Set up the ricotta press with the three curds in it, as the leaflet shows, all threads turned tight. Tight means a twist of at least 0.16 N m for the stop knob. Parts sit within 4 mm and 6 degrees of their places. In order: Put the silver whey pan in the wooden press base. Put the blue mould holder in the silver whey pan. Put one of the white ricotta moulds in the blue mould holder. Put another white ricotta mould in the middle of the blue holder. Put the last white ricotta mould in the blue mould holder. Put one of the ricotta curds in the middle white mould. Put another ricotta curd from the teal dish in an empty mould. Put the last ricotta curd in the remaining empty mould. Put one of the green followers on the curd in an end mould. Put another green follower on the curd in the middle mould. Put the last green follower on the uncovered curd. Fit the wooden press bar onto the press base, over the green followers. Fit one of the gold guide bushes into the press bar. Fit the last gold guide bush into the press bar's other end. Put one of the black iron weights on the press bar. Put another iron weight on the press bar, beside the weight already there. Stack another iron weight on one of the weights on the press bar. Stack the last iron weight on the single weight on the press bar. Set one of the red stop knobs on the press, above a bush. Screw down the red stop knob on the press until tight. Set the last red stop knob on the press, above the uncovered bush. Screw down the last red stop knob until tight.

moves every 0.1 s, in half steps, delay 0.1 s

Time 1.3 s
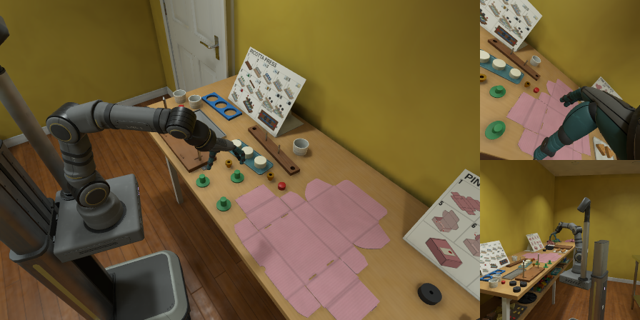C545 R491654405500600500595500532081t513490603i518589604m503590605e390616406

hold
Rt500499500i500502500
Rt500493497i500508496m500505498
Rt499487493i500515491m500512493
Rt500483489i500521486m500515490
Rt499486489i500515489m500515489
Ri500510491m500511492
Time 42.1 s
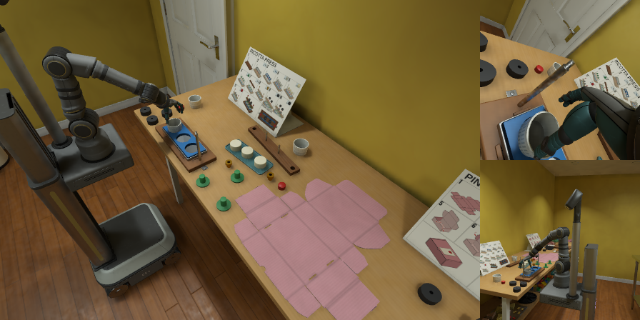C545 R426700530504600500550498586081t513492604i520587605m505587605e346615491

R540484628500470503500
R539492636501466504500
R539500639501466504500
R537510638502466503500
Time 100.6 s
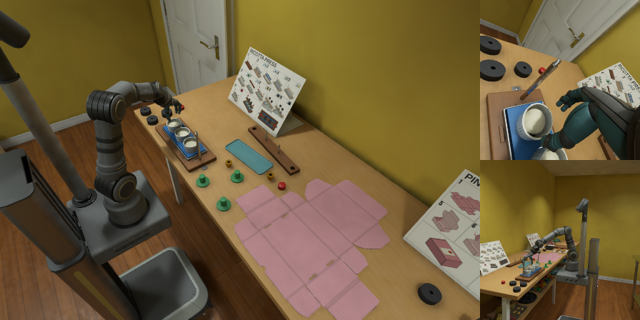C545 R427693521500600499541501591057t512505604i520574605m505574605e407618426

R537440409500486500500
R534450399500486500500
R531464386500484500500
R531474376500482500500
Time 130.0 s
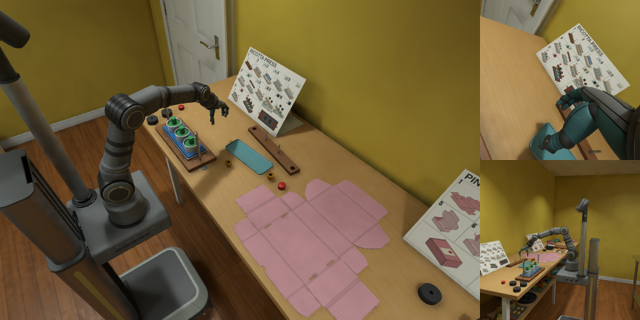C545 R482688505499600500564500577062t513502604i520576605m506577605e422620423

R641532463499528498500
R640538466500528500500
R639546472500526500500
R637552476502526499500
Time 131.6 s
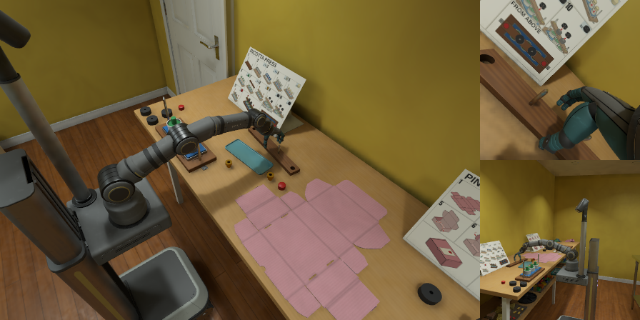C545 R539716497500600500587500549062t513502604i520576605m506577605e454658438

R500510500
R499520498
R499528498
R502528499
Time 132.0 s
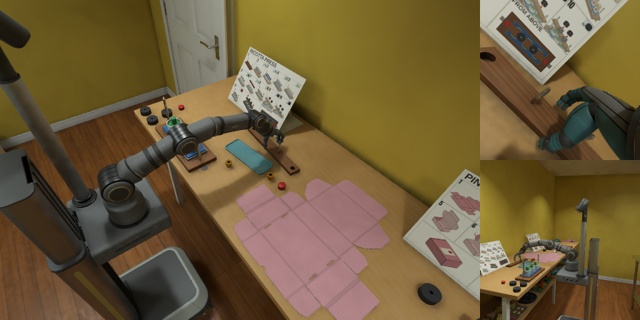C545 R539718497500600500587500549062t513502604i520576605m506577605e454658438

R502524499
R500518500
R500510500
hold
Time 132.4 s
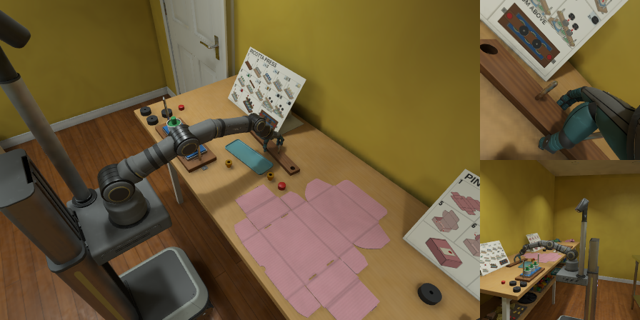C545 R539722497500600500587500549062t513502604i520576605m506577605e454660438

hold
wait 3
R499498498
hold
hold
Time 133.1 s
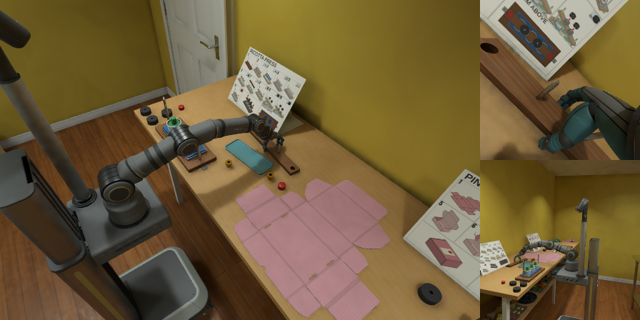C545 R539722497500600500587500549062t513502604i520576605m506577605e454660438

R499500498
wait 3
Rt500507500i500493500m500494500
Rt500513500i500487500m500489500
Rt500513500i500487500m500488500
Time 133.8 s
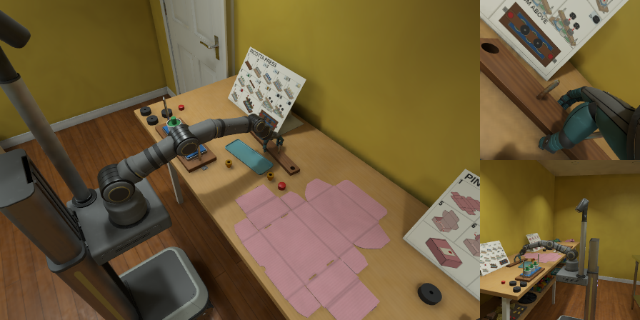C545 R539722497500600500587500549059t513504604i520574605m506575605e454660438

Rt500502500i499499500m500495500
Rt500509499i499497500m499499499
Rt501519497i499493499m499495498
Rt502526495i499488498m499491497
Rt502524496
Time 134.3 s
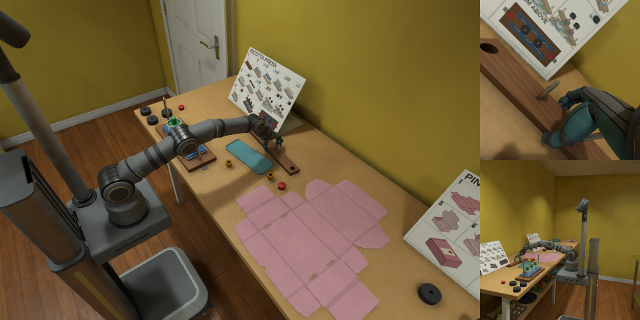C545 R539722497500600500587500549045t512511604i520568605m505569605e454660438

Rt502525495i499485498m500488498
hold
R499496498
R499492498
R497484500
R493472500
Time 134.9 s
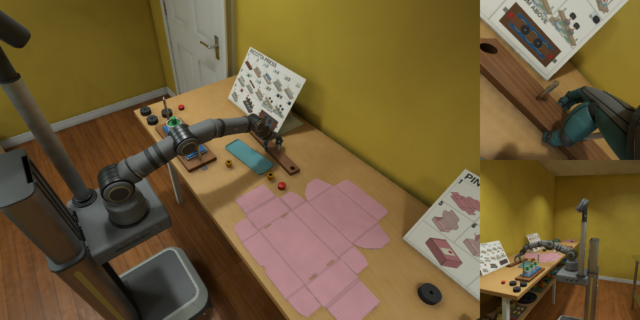C545 R539722497500600500587500549045t513511604i520568605m506568605e454659438

R475458504
R452446509
R424432513
R401422515500498500500
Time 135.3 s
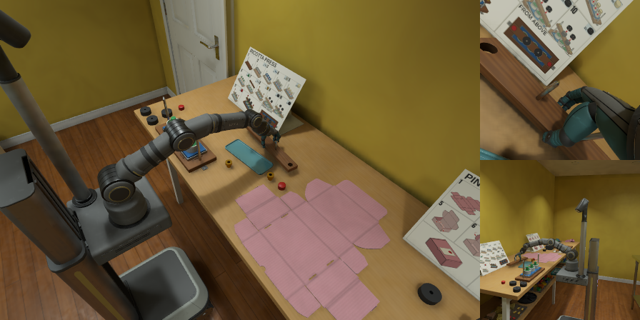C545 R534716498500600500587500549045t512511605i520568605m506568605e452654437

R385416514
R377416516500496500500
R374418516500496500500
R372420517
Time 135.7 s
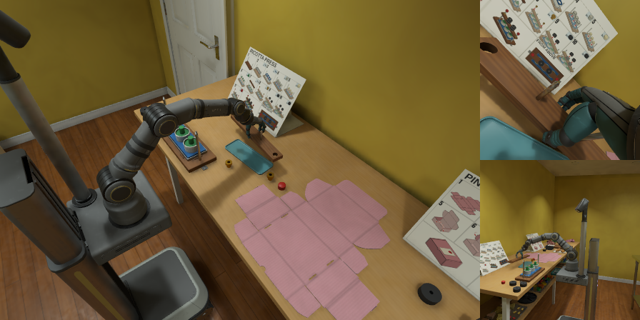C545 R516703500501600500586500550045t512511605i520567605m506568605e440636435

R369422517498496501500
R368424515498496501500
R367428513498494501500
R367430513
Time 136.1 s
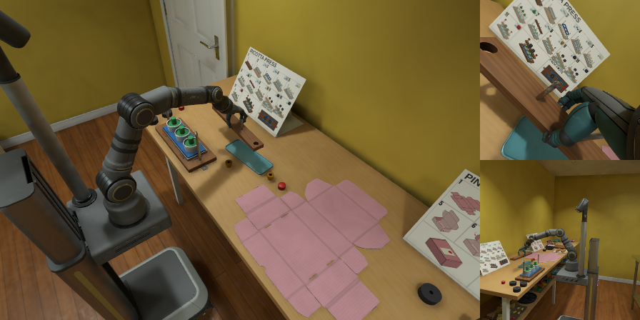C545 R495691503501600500585499552045t512511605i520567605m506568605e425625431

R364434513
R362436514500496503500
R361442513
R360446511500494500500
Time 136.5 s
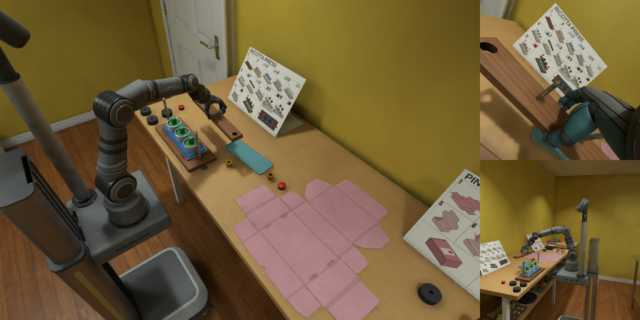C545 R473680505500600500584500554045t512511605i520567605m506568605e412618425

R359452509
R359460507500496500500
R371470505
R391480502
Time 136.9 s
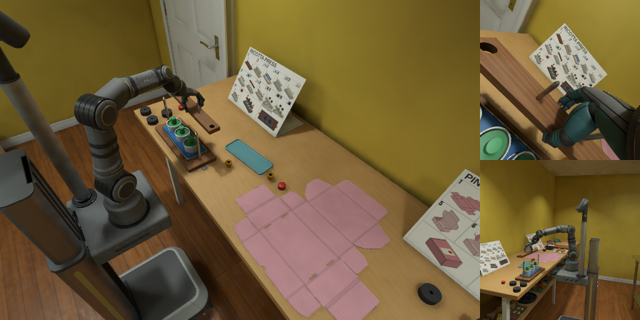C545 R450673507501600500583499556045t512511605i520567605m506568605e404616418

R420492503
R450508500
R473514501
hold
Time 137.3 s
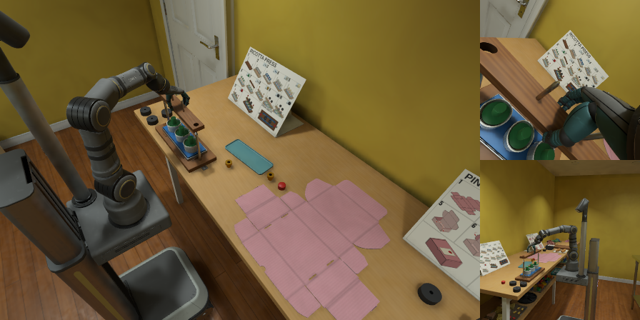C545 R437673507500600500583500556045t512511605i520567605m506568605e400615414

hold
hold
hold
hold
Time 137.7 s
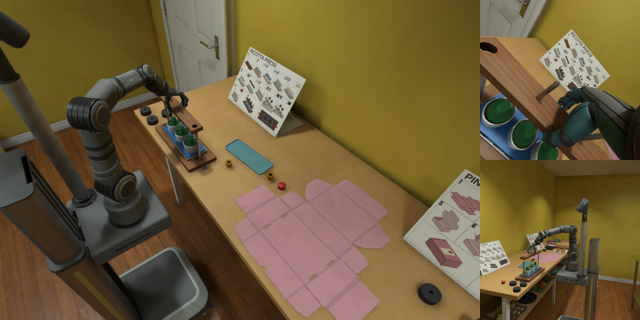C545 R436674507500600500583500556045t512511605i520567605m506568605e400615414

hold
R504498499
hold
Rt503526494
hold
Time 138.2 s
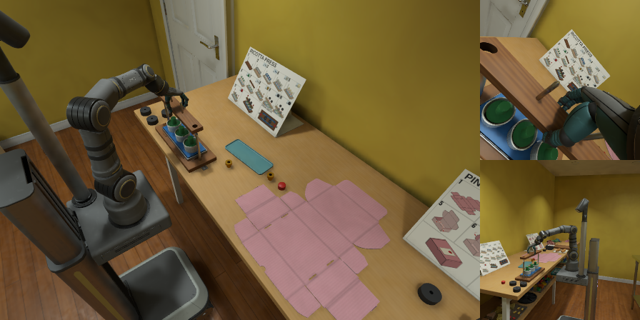C545 R436674507500600500583500556045t512511605i520567605m506568605e400615414

hold
R503508500497500500500
R503522500
R503540500
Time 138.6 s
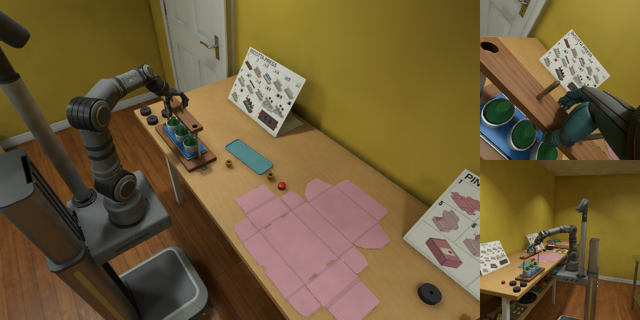C545 R436674507500600500583500556044t513511604i521568605m506568605e400615414

R502556499497500500500
R502568499
R502574499
R502572499
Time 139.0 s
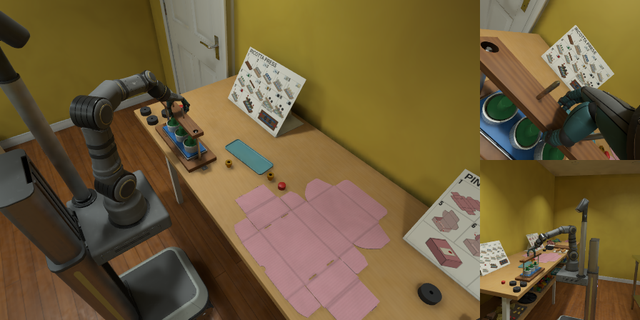C545 R436682508501600498583501556044t513511604i521568605m506568605e401615417

R503566498
R502550499
R502534499
R502518499
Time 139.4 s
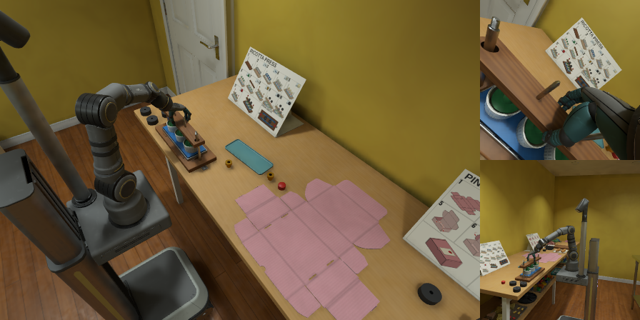C545 R437694508501600498583501556044t513511604i521568605m506568605e403616420

hold
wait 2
R500498497
R500498497501498502500
hold
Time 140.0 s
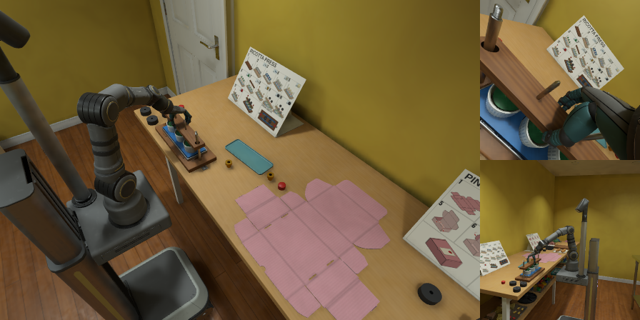C545 R437696508501600498583501556044t513511604i521568605m506568605e403616421

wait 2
R502500499t501520497i499489499m500491499
Rt500507500i500496500m500497500
Rt500499500i500501500m500501500
Rt500499500i500501500
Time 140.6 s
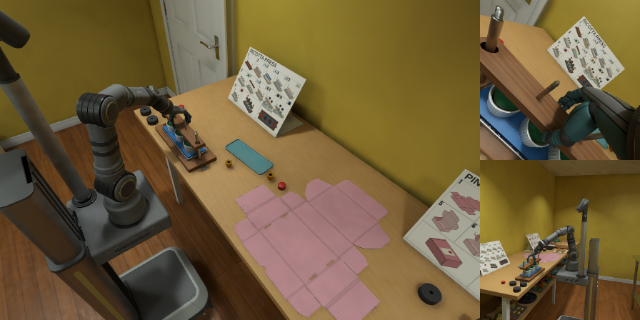C545 R436696507500600498582501557046t513510605i521568605m506569606e403616421

Rt500499500i500502500m500502500
Rt500498500i500502500m500502500
Rt500494500i500505500m500506500
Ri500505500
Rt500497500i499503500m500502500
hold
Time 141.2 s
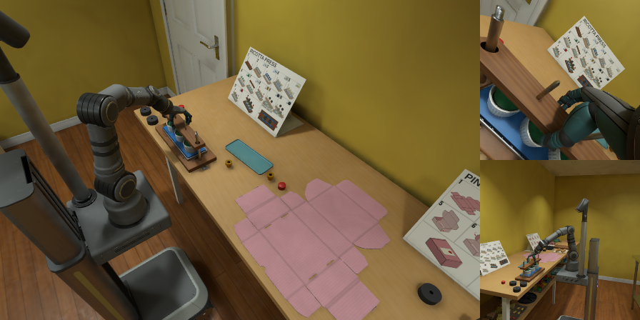C545 R436696507500600498582501557058t513504605i521574605m506575606e403616421

R502496499
R503488498
R502476496
R507462490500498500500
R514450479
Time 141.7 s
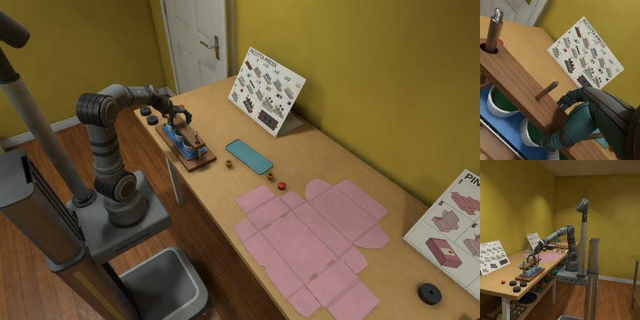C545 R436695507500600498582501557059t513504605i520575605m506574606e403616420

R537440459500494500500
R558434441500492500500
R582438430500488500500
R600446426500486500500
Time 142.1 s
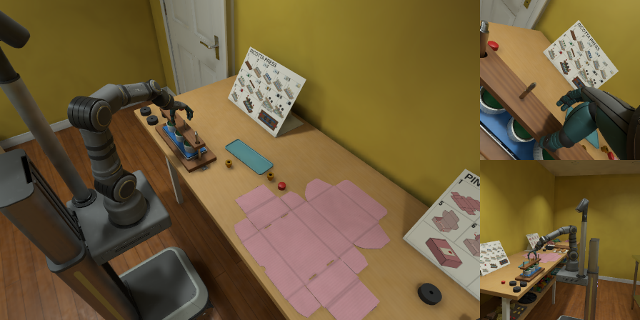C545 R441686502500600498581501559059t513504605i520575605m506574606e400615413

R615464433502484499500
R624482441502484499500
R621506448502486499500
R615526453500486500500
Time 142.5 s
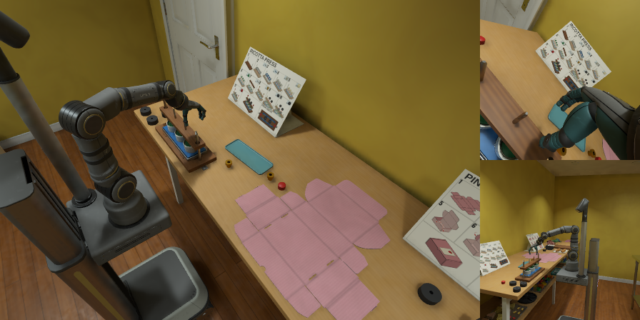C545 R457679491500600499576500565059t513504605i520575605m506574606e398615408

R603546454500486500500
R594562456500486500500
R582574455502488499500
R572580455502488499500
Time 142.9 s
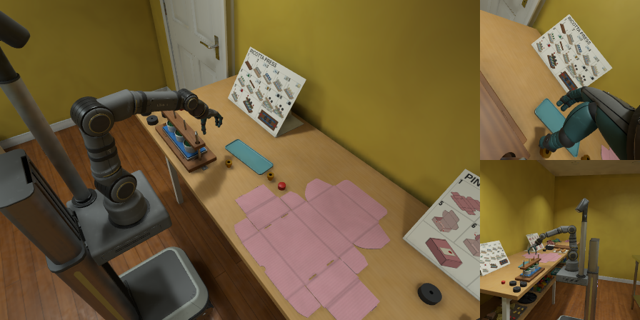C545 R475685484500600500570501571059t513504605i520575605m506574606e404615412

R559584455500490500500
R550586454500490500500
R542586456
R534584459
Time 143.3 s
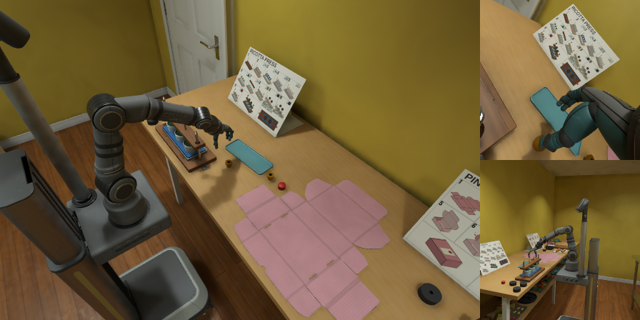C545 R485698477499600500566501575059t513504605i520575605m506574606e411617418

R523574467
R516560478
R506538488
hold
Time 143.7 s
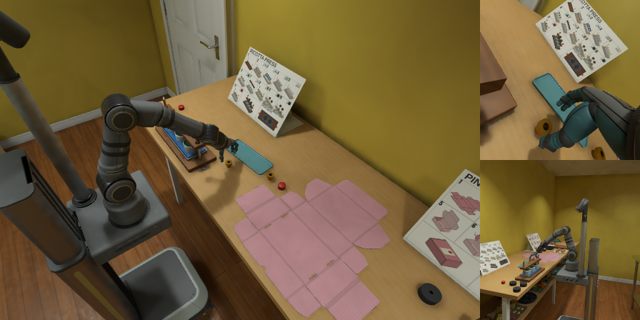C545 R490711471500600500565500576059t513504605i520575605m506574606e418619420

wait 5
R501500502
hold
hold
hold
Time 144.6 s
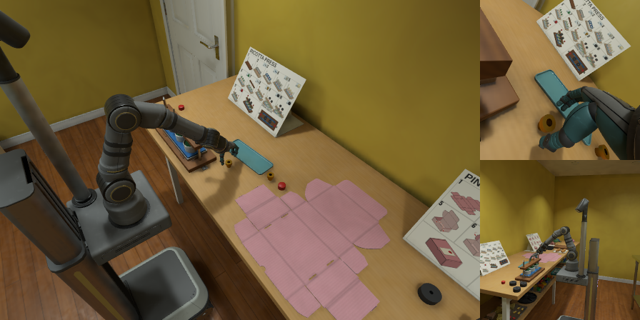C545 R490714471500600500565500576059t513504605i520575605m506574606e420619421

R500514500t500502500i500498500m500497500
R500528500t500504500i500496500m500495500
R500534500i500496500m500495500
R500528500t500504500i500496500m500495500
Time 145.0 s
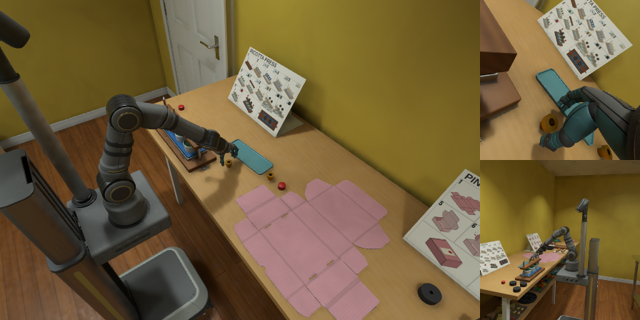C545 R490716471500600500565500576053t513506605i520572605m506571606e421620421

Rt500504500i500496500
Ri500496500
R500502500t500504500
Rm500497499
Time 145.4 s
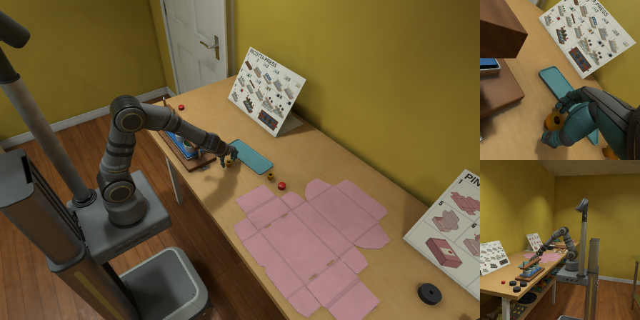C545 R490719471500600500565500576044t513510605i520567605m506567606e423620422

Rt500501500m500499500
R502500499
Rt500504500i500494500m500495500
Rt500510500i500489500m500489500
Rt500512500i500488500m500488500
Rt500510500i500494500m500494500
